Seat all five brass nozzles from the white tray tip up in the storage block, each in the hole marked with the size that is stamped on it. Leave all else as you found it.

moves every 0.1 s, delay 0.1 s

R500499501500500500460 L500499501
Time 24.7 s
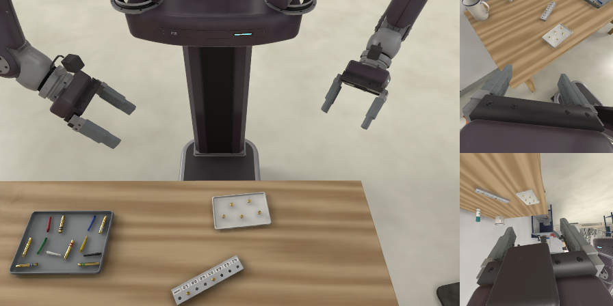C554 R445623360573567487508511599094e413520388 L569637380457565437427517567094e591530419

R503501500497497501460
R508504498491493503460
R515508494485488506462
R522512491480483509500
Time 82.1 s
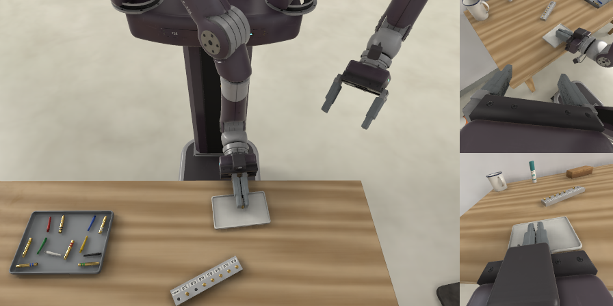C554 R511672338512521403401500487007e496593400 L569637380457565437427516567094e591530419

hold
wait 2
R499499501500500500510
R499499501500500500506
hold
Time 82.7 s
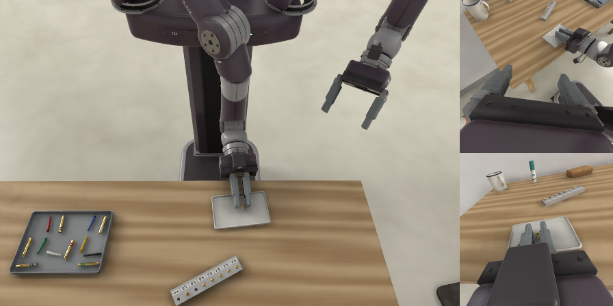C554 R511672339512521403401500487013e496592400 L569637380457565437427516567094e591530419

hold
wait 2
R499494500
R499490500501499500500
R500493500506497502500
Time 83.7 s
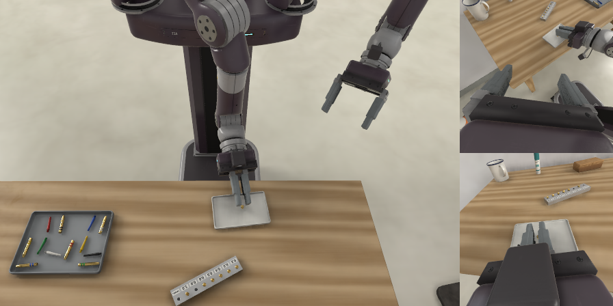C554 R511669338520537409403496477014e494578394 L569637380457565437427516567094e591530419

R500499500514492506500
R501499500514492505500
R501499500514492505500
R501499500514491505500
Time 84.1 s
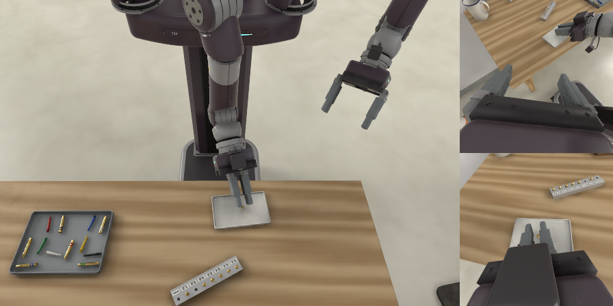C554 R512669338526557422407494465017e490567389 L569637380457565437427516567094e591530419

R501500500514492505500
R501501500514492506500
R501501500515491506500
R500501500515491505500
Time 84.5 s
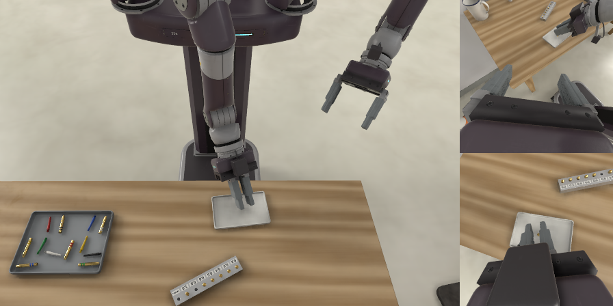C554 R513670338529574439413495452017e485559385 L569637380457565437427516567094e591530419

R500501500514492505500
R500501501514492505500
R500500501513493505500
R498500500508496503500
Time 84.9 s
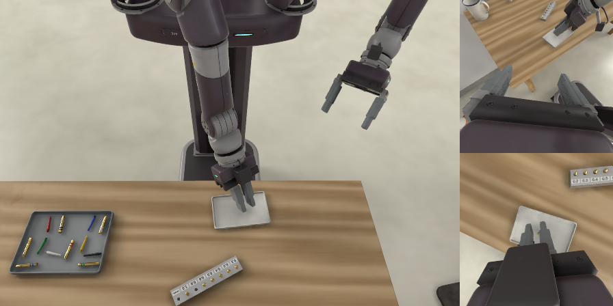C554 R513671338529587460420499441017e482556381 L569637380457565437427516567094e591530419

hold
hold
R500499501500500500500
hold
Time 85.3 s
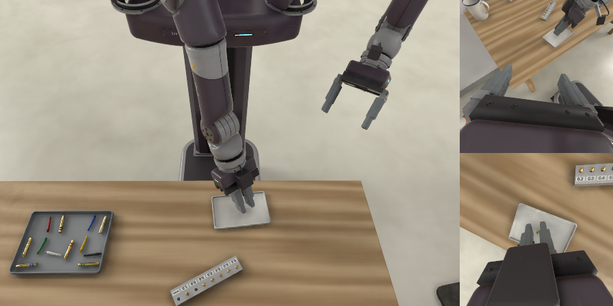C554 R513671337528589465421501439017e482556380 L569637380457565437427516567094e591530419

hold
hold
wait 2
R498502501
R498505501
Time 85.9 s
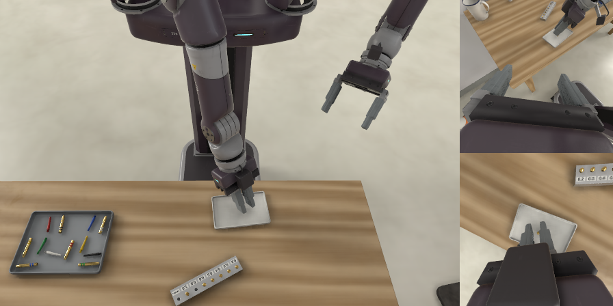C554 R513672337528589465421501439017e482556380 L569637380457565437427516567094e591530419

R498506501
R499504500
hold
hold
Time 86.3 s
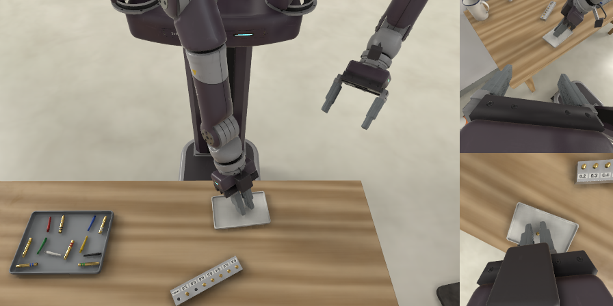C554 R512674337528589465421501439017e482558380 L569637380457565437427516567094e591530419

R499499501500500500483
hold
hold
hold
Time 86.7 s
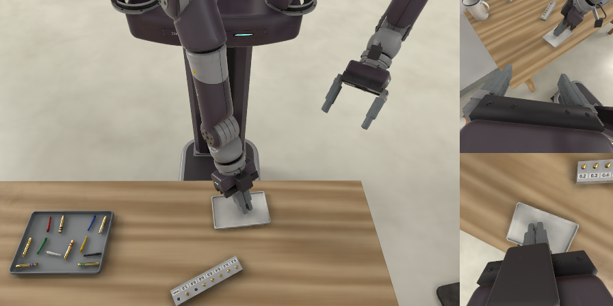C554 R512674337528590465421500439006e482558380 L569637380457565437427516567094e591530419

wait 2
R499494501
R498489499
R494486491500502500500
R488485480500504500500
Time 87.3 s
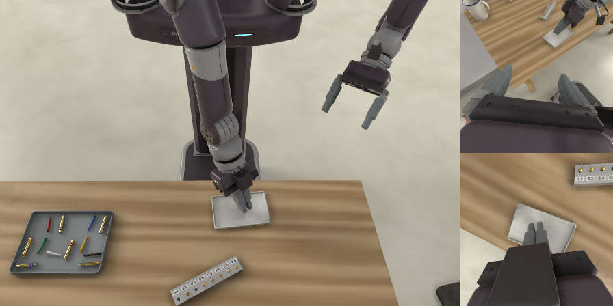C554 R511670335527589465420501440006e481555379 L569637380457565437427516567094e591530419

R482488468500504500500
R478490461500504500500
R480493464499504500500
R484495470499504500500
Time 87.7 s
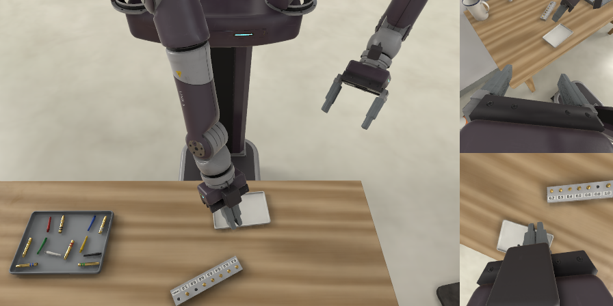C554 R503666321525590464417501445006e474553372 L569637380457565437427516567094e591530419

R487495474499503500500
R488496476499502500500
R489497477499502500500
R489498478500503500500
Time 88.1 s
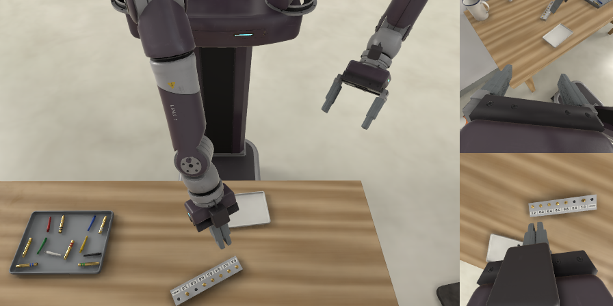C554 R498665310524589461415500448006e470555368 L569637380457565437427517567094e592530419

R490499478
R489500476501502500500
R485501469501503500500 Le489501505
R481503463501505500500
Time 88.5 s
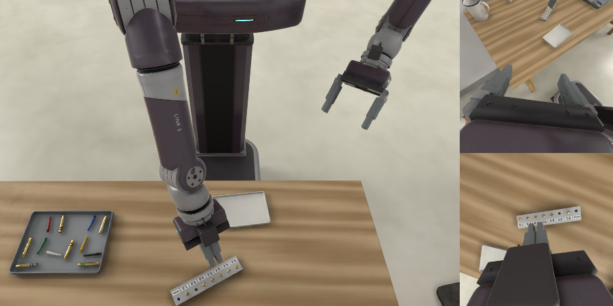C554 R493665299523589461413501451006e466561365 L569637380457564437427516567094e593531418

R481505469500506500500
R486503477499505500500
R492506488e496519498
R496505495e497511499
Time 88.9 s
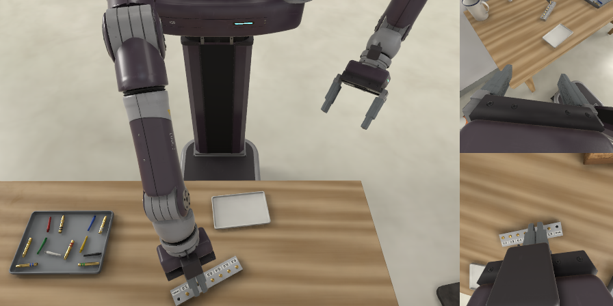C554 R487668288520590460410501457006e461574364 L569637380457565437427517567094e591531419

R498502499e500505498 Le502499498
R499499500
hold
hold
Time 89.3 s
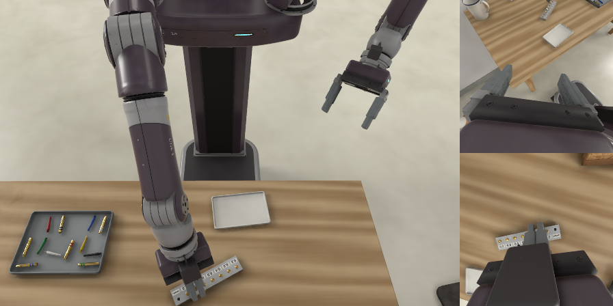C554 R486669287520589460410501457006e461575364 L569637380457565437427517567094e591530419

hold
hold
hold
R498502502
R498503503
